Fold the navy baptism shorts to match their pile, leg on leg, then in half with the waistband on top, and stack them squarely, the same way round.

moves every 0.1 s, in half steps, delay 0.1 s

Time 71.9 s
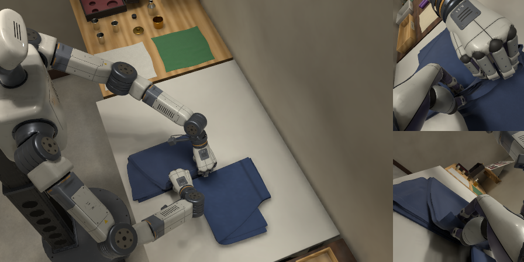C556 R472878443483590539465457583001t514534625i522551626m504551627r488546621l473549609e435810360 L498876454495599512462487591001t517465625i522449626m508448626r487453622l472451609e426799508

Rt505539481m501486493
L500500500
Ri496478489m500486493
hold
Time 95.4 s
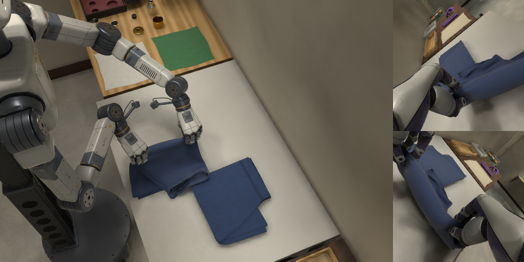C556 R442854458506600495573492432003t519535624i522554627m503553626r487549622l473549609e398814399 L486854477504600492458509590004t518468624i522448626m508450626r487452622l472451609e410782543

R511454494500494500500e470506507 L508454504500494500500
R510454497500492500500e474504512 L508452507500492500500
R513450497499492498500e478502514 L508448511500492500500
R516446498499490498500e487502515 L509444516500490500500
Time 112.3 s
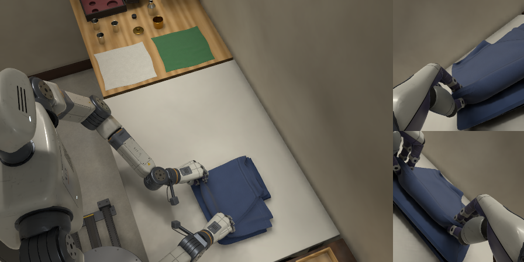C556 R517873398530590531563457565001t523536624i522554627m504550626r488547622l473549609e435812311 L500873442539590518418543463004t514468624i522449626m509449627r487450622l472451609e404802472

L493504498
R497502500
Lr501503499
hold
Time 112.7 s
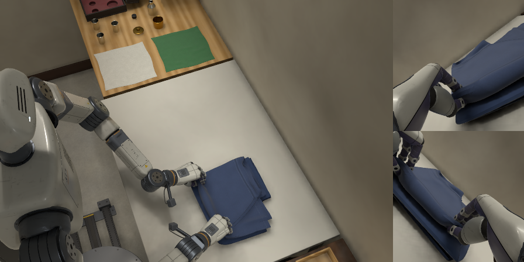C556 R516874397531590531563456564001t523536624i522554627m504551626r488547622l473549609e434812310 L498874441540590517418544463004t514468624i522449626m509449627r487450622l472451609e403803472

hold
R497502500500498500500 L496502498501500502500
R493502498 L494502495
R494500495 L491502494
R492500496 L491500494
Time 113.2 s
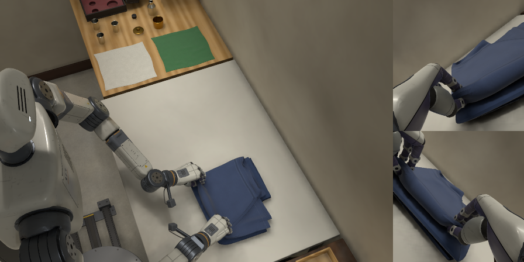C556 R515874397531590532562456565001t523536624i522554627m504551626r488547622l473549609e434812310 L498874441540590518418544463004t514468624i522449626m509449627r487450623l472451609e403803472

R495500496
hold
hold
hold
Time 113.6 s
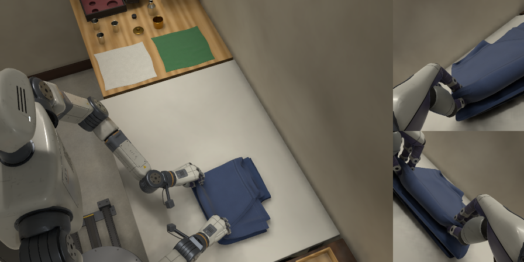C556 R514874396531590531562456565001t523536624i522554627m504550626r488547622l473549609e433812309 L497874440540590518418544463004t514468624i522449626m509449627r487450623l472451609e402803472

hold
L500498500
hold
L500500500
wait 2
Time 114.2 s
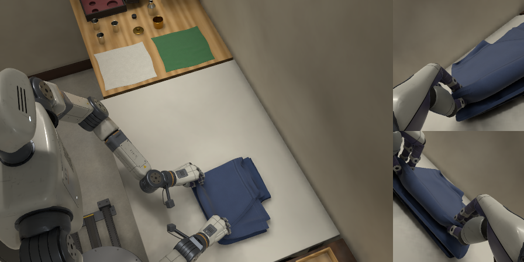C556 R514874396530590531562456565001t523536624i522554627m504550626r488547622l473549609e433812309 L497874440540590518418544463003t514468624i522449626m509449627r487450623l472451609e402803472

R500502500t496529487i497481492m501495496r499504501l499504501 Lt505470488i498517493m496509494r500499500l499496501
Rt493508496i499500498m500511500r499517502l497516502 Lt503490497i499497499m496494498r500489500l497484502
Rt492486500i499519499m500520500r499527501l499528500 Lt502511500i501478500m498478500r500478501l499476501
Rt492479500i499521499m500523500r500520499l501522499 Lt502518500i502475499m499479499r500479499l501477499
Rt495477500i498521498m501517499r501509498 Lt501521500i501478498m499484498r501487499
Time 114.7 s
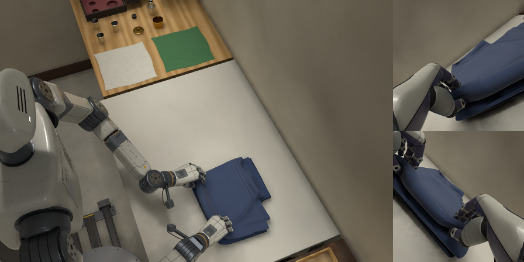C556 R514874396530590531562456565020t517530624i522565626m504566626r487568623l470570611e433812309 L496874440540590518418543463021t515471624i521436626m505435627r487434623l470432611e402803472

Rt498488500i499510499r501507499l501507499 Lt500511500i500491499m499491498r501491498l502492499
Rt500497500i499502500 Lt500502500m499495500l501495499
Rt500501500 Li500501501
Lr500499500
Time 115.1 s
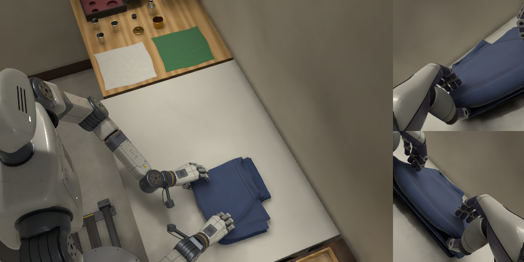C556 R514874396530590531562456565049t515514624i521579625m505578625r488577622l472580609e433812309 L496874440540590518418543463049t515486624i521421625m504422625r488422621l472420609e402803472

Li500501500
R497498500498500501500 L499500498
R496496498498502504500 L496500498498500504500
R492494496496502505500 L492498499498498507500
R489494496495500506500 L490496497498498507500
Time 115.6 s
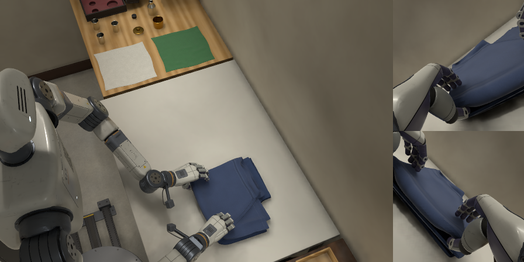C556 R514874396529591531563458565048t515515624i521578626m505578625r488578622l472580609e432812309 L496874440539591517417542463047t515485624i521422625m504422625r488421621l472419609e402803472

R488494497492500506500 L489496496496500508500
R489496496492500506500 L489496496496500511500
R488498497493500508500 L488496497496500511500
R488498497492500509500 L488496494496500511500
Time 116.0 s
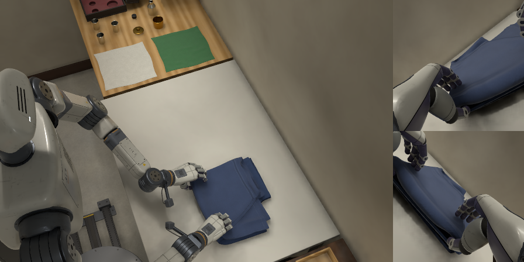C556 R511873395526593526565463567048t515515624i521578626m505578625r488578622l472580609e430813309 L494873439533593516415537461047t515485624i521422625m504422625r488421621l472419609e401802474

R486498495492500509500 L488498494496500511500
R488498497492500509500 L488498494496500511500
R489498496492500509500 L489498496494500509500
R492498499492500506500 L490498497496500508500
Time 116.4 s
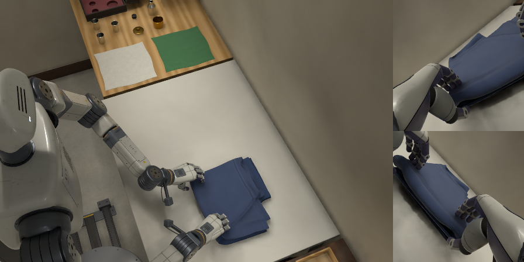C556 R509873394520596521567471569048t515515624i521578626m505578625r488578622l472580609e429813309 L491873438526596513413529460047t515485624i521422625m504422625r488421621l472419609e401802475

R494500499495500504500 L494500499498500507500
hold
hold
Lm500501500
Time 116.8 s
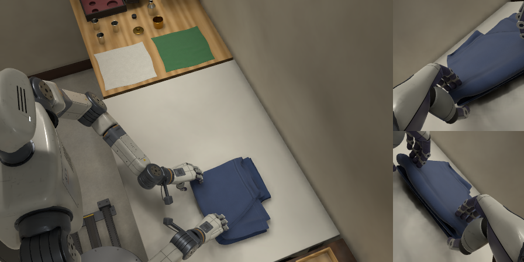C556 R507873393517597517568476569048t515515624i521578626m505578625r488578622l472580609e429813309 L489873437522597511412524460047t515485624i521422625m504422625r488421621l472419609e400801476

hold
hold
R501498502
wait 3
R500488500498500501500t500492501i500509500m499508501r500509500l500508500 L500488500498500501500t500508500i500491500m500491500r500492500l500492500
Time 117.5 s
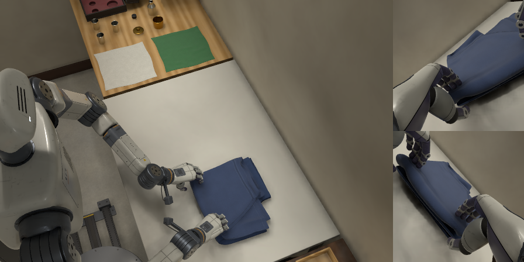C556 R507872394517597517568476569048t515515624i521578626m505578625r488578622l472580609e429813309 L490873437522597511412524460047t515485624i521422625m504422625r488421621l472419609e400801476

R500474500497502502500t500488501i500513500m499512501r500513500l501512499 L498474501497500502500t500513500i500487500m500487500r500487500l500490500
R502462499495504504500 L500462503498500504500
R502458499496504505500 L501458504496500505500t500506500e505482524
R503452498495508506500r500502500l500501500 L500454507496500508500l500498499e511478527
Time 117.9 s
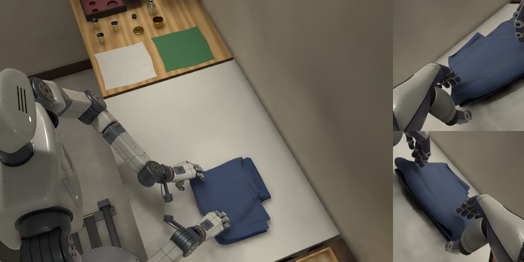C556 R507868393516598516569478569069t515505625i521589626m504589626r488589622l473592608e428813310 L489868437520597509411522459069t515495624i521411625m504411626r488410621l472410609e400800478

R504450495494512509500 L500452507496500511500l500498499
R506450491491516512500e507502512 L500450510494502512500
R509448486491518512500e521496501 L500448513494502512500l501500500
R514446482491518512500e525496503 L499448521495500514500
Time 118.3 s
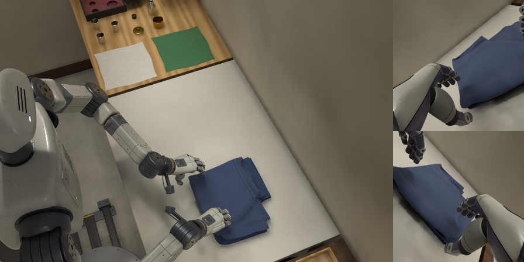C556 R508858392511599511575485564072t515503625i521591626m504590626r488591622l473591608e428814311 L489859439514599506410515459073t515497624i521410625m504410625r488409621l472408608e402796483

R516446478491520512500e521498511 L500446523495500514500
R519448475493520513500 L498448527494500515500l500499500
R519450473493518513500 L497450530493500513500
R521454469491518512500 L497452532494500512500
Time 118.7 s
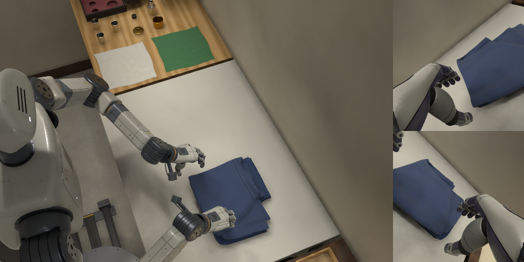C556 R511848388503600504584495554072t515503625i521591626m504590626r488591622l473591608e433813313 L488848443505600502409505459073t515497624i521410625m504410625r488409621l473408608e403790489

R522456466493516510500 L497454532494500512500
R522460466493516510500 L497458532496500511500
R522466466493514510500 L497464532496500511500
R520472470493512508500 L497470530497500510500
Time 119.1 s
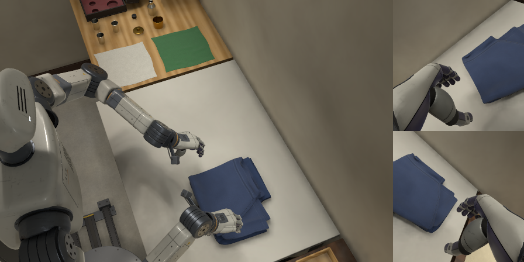C556 R515839381496600499590504544072t515503625i521591626m504590626r488591622l473591608e438812315 L487839449497600498409496459073t515497624i521410625m504410625r488409621l473407608e403784495

R515478473495510506500 L499474526496500508500
R511484484 L499484516
L499494506
hold
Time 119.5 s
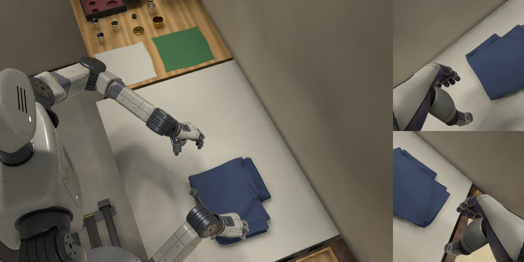C556 R518834376491600497593510537072t515503625i521591626m504590626r487591622l473591608e442811315 L487834454491600496409490459073t515497624i521410625m504410625r488409621l473407608e402780498

hold
hold
hold
hold
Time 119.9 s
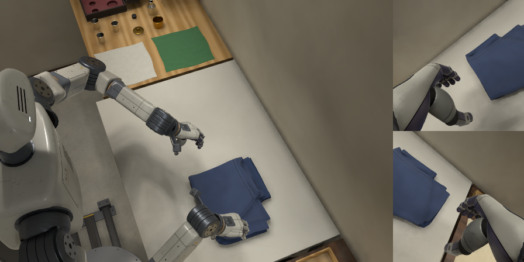C556 R518834375491600496592510537072t515503625i521591626m504590626r488591622l473591608e442811315 L487834454491600496409490459073t515497624i521410625m504410625r488409621l473407608e402780498

hold
hold
hold
hold
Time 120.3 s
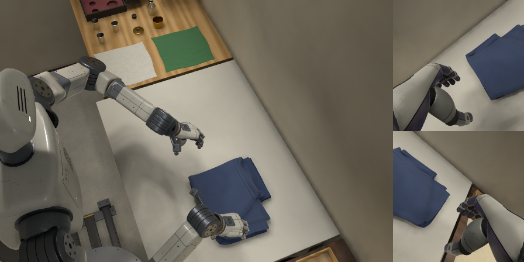C556 R518834375491600496592510537072t515503625i521591626m504590626r488591622l473591608e442811315 L487834454491600496409490459073t515497624i521410625m504410625r488409621l473407608e402780498

done
